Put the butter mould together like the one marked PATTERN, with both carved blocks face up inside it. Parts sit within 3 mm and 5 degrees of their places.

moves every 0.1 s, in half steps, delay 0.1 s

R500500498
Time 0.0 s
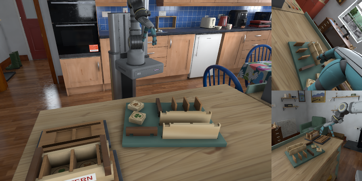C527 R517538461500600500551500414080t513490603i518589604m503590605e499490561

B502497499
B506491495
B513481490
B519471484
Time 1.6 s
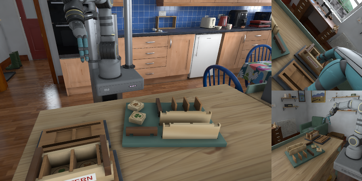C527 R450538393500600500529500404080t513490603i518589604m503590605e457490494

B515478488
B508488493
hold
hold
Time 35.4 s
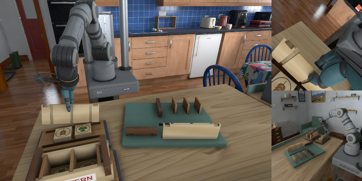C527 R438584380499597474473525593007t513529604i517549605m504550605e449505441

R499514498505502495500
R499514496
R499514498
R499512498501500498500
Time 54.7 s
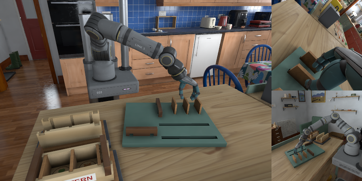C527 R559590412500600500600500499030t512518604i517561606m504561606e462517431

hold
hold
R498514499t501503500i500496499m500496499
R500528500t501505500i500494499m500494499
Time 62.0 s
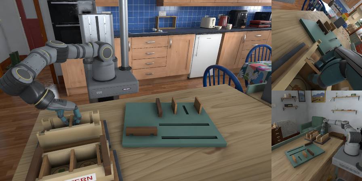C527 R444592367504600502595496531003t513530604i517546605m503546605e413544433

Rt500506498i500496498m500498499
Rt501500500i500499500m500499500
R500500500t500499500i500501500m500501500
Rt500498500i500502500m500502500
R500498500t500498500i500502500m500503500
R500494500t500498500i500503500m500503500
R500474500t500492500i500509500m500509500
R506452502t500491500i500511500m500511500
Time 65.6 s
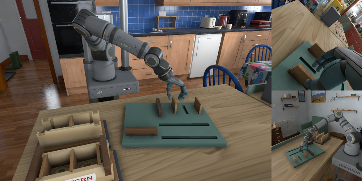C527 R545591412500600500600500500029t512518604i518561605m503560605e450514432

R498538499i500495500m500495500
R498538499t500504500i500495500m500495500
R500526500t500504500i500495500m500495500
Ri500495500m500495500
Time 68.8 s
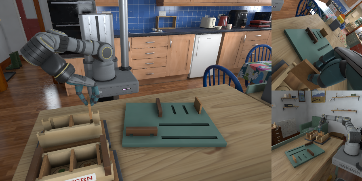C527 R460574372503600501596497529003t513530604i518546605m504546605e414533436

hold
Rt501511496
hold
Rt501509497i499493497m500496498
R502500501i499494497
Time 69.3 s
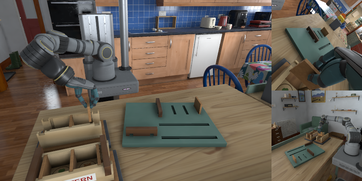C527 R460575372502600501596498529003t513530604i518546605m503546606e414534436

R502504501501502496500i499494498
R502506501502502494500t501510497i499494498
R500510500t501512496i499492497
R500510500
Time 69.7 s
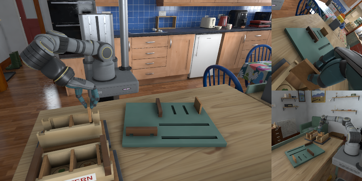C527 R461576372504600501596496528003t513530604i518546606m503546605e413534436

R500514500t501511496
R500514500i500493497
R500514500
R501512498
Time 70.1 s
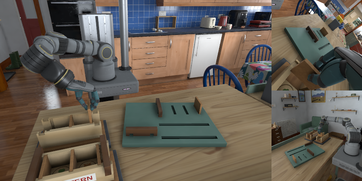C527 R461578372505600501596495528003t513530604i518546605m503546605e413535436

Rt501512496i499492497
Rm500495498
hold
hold
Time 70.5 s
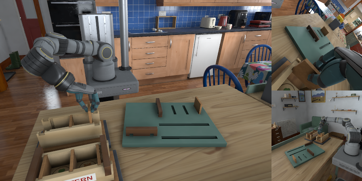C527 R461579372505600501596495528003t513530604i518546605m503546606e413536436

R499516502498498499500
R499532502
R499550502498498499500
R500554500
R500550500t501511496i499493497
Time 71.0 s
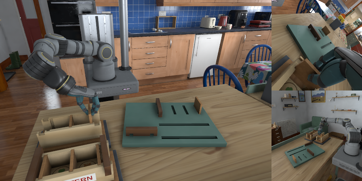C527 R461583372505600501595495529003t513530604i518546605m503546606e412537436

R500540500
R500528500m501496498
R500518500
Rt501512496i500492497m501495497
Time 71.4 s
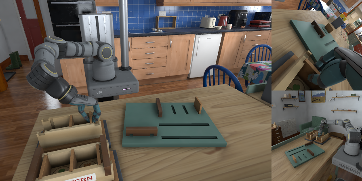C527 R461591372505600501595495530003t513530604i517546605m503546606e411540436

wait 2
Rt500506498i500496499m500498499
R500500500t499500500i499500500m500500501
Rt500499500i499501500m500501500
R500498500t500498500i500502500m500502500
Rt500498500i500502500
R500494500t500497500i500503500m500503500e498506499
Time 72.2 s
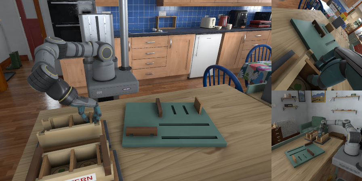C527 R461592372505600500595495530007t512528604i517548605m503548605e411540436

R500476500t500492500i500510500m500510500
R504454501t500491500i500512500m500512500
R523432508
R549424517t500497500
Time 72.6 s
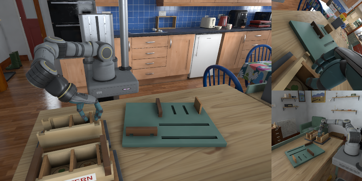C527 R461587372505600500595495530025t512520604i517558605m503558605e411540436

R589438532499502502500
R619458542499506502500
R640480549499510502500e521466499
R645492553500512500500e527472493
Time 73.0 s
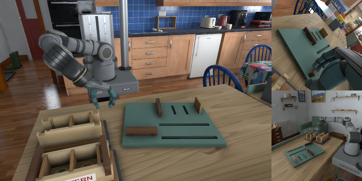C527 R478577378504600500596497527029t512518604i517561605m503560605e414531437

R647502553500514500500e535474486
R647506553500514500500e546472483
R647508553499514502500e557470480
R647510553499514502500
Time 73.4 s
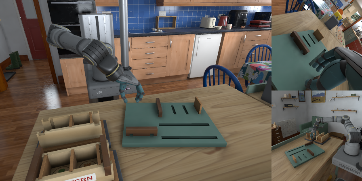C527 R503578387502600500598498519029t512518604i517561605m503560605e421527434

R647510553500514500500
R648510551500516500500
R648508551500516500500
R648508551499516502500
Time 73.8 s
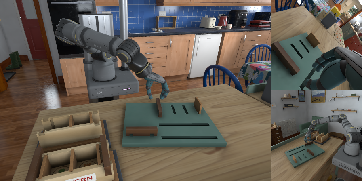C527 R528580396501600500599499511029t512518604i517561605m503560605e435521431

R648510551499514502500
R648512551500514500500e618490492
R646516551500512500500e619502496
R640520549500510500500
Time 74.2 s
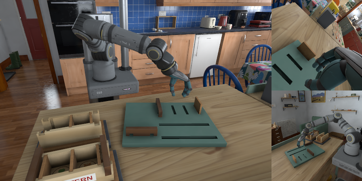C527 R552582405500600500600500503029t512518604i517561605m503560605e455519429

R623528543500508500500
R600534535
R566540524
R538538512
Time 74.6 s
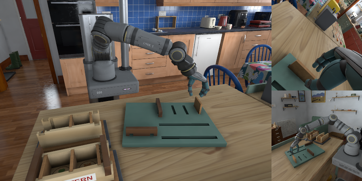C527 R571587411499600501600501500029t512518604i517561605m503560605e471522430

R515526504
hold
hold
R498500499
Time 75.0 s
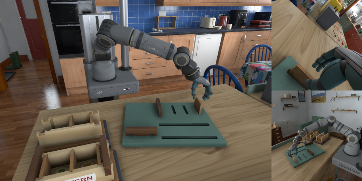C527 R573590412500600500600500500029t512518604i517561605m503560605e474524430

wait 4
R496498499
hold
hold
hold
R498514499t500503500i500497500m500497500
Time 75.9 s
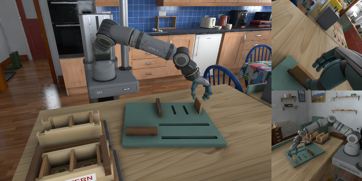C527 R573590412500600500600500500029t512518604i517561605m503560605e473524430

R498528499t500505500i500494500m500494500
R498540499
R498538499t500504500i500494500m500494500
R498526499t500504500i500494500m500494500
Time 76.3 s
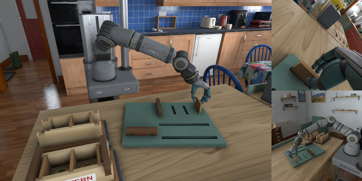C527 R572596412500600500600500500019t512523604i517555606m503554606e474525429

Ri500494500m500494500
Rt500503501i500494500m500494500
R498498499t500504500
Rt500505500
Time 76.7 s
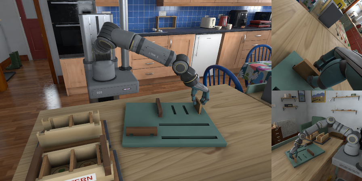C527 R572598412500600500600500500008t513527605i517548606m503547606e474526429

Rt500502499i500498499m500499499
Rt501506498i500495498m500497498
R498494499t501511496i500492497m500495498
R498474499t501514496i500491497m500495498
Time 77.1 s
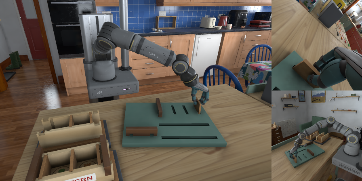C527 R572598412500600500600500500005t513529604i517546605m503546605e474526429

R490452497500502500500t501513496
R464430488500506500500
R431424478500516500500
R398430465500530500500
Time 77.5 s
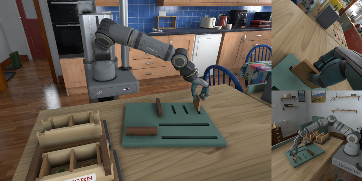C527 R570590411500600500600500498003t513530604i518545605m503546605e472523430

R379446458500546500500e409416548
R373464456500562500500e422412570
R377476457500572500500e446412589
R382482461500576500500e472416604
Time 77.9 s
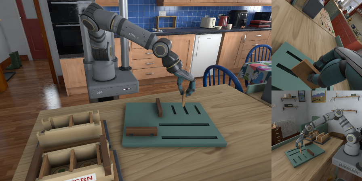C527 R548581404501600500594499466003t513530604i518545605m503546605e456506441

R386484462500578500500
R388486462500578500500
R388486460500578500500
R388486460500578500500
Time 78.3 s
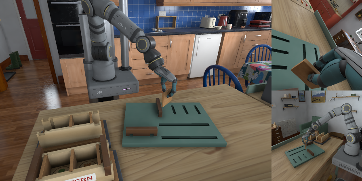C527 R529578397501600499570499428003t513530604i518545605m503546605e456495459

R388484460498578499500
R390484463498580499500
R390484463498580501500
R388486460499580502500
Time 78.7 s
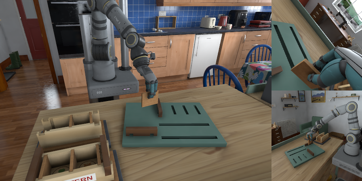C527 R511576391501600498531498405003t513530604i518545605m503546605e458491470

R388486460499578502500
R388486460499578502500
R388486460498578501500
R388488460498580501500
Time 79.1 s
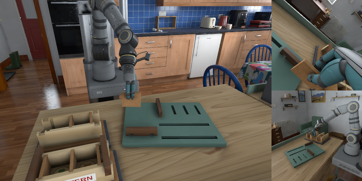C527 R494574385500600498491498400003t513530604i518545605m503546605e457491472

R388488460499580502500
R390488461499580502500
R390486461499578502500
R390486461499578502500
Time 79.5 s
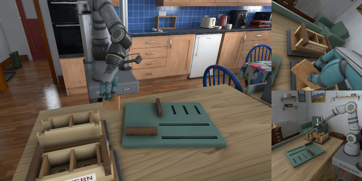C527 R474572378499600498443497418003t513530604i518545605m503546605e456492466

R388486460499578502500
R383488459499576502500e480522441
R375488457499572502500
R365492454499560502500
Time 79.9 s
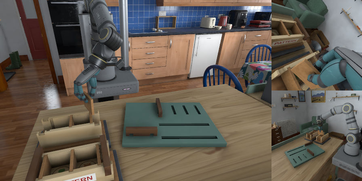C527 R454570371497600499413497450003t513530604i518545605m503546605e454495457

R360496451499548502500
R369508455499530502500
R388518462
R424530474
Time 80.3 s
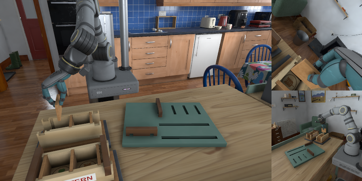C527 R434570365497600499405496470003t513530604i518545605m503546605e450499450

R458534485
R485526494
R496514499
hold
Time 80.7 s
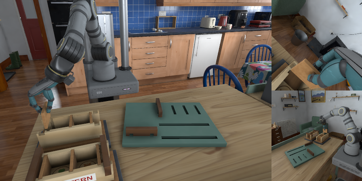C527 R427575362496600499404496471003t513530604i518545605m503546605e448502446

hold
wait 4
R502500501
hold
hold
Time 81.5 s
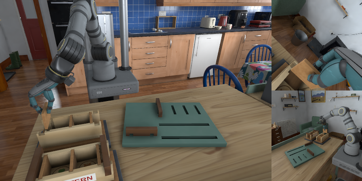C527 R427575362496600499404496471003t513530604i518545605m503546605e448502446

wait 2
R498502499499502496500
R498506499500502492500
R498508501499502489500
R498510501
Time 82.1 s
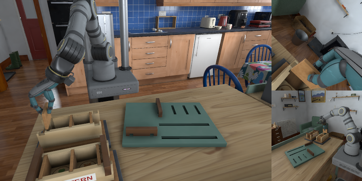C527 R427576362499600499404498472003t513530604i518545605m503546605e447502446

R498510501
R498512499
R498514499
R500514500
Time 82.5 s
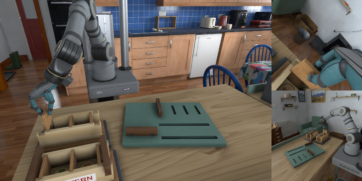C527 R427577362501600498404501472003t513530604i518545605m503546605e447502446

R500512500
hold
hold
hold
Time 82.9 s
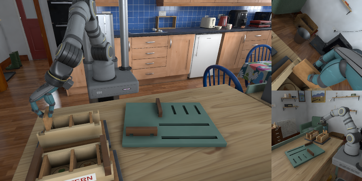C527 R427579362501600498404501472003t513530604i518545605m503546605e447502446

R500516500
R501532498
R500550500
R500556500
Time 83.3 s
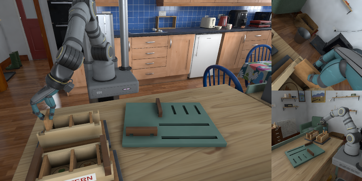C527 R427584362501600498404501472003t513530604i518545605m503546605e447503444

R500550500
R500540500
R501526498e493512488
R498518499
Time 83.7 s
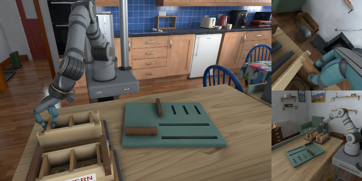C527 R427590362501600499404501472003t513530604i518545605m503546605e447505442

hold
hold
hold
R500502500t501506498i499496498m500498499
Rt500499500i500499500m500500501
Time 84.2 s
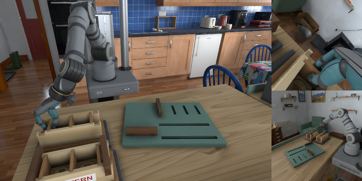C527 R427592362501600498404500472003t513529604i518545605m503546605e446506441

R500500500i500501500m500501500
Rt500499500i500502500m500502500
Rt500499500i500503500m500503500
R500494500t500498500i500503500m500503500
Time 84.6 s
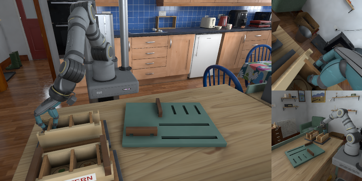C527 R427592362501600498404501472008t513527604i518547605m503548605e446506441

R500476500t500492500i500510500m500510500
R504454501t500487500i500515500m500514500
R524434502502496501500t500488500i500514500m500514500
R553428504502488501500t500493500
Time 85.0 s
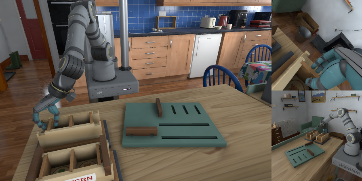C527 R428586363501600498404501472032t512517605i518561605m503561606e446504443

R589444507502470501500
R613466511500452500500
R625490512500438500500
R627502511500432500500
